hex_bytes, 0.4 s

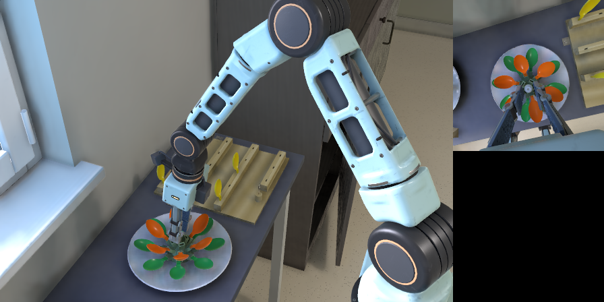R -111 884 825, -16 99 7, 40 0 92, 27. Base. Camera 968, 0 62 78, 100 0 0

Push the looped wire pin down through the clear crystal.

81588D62980C775800CDC800800800
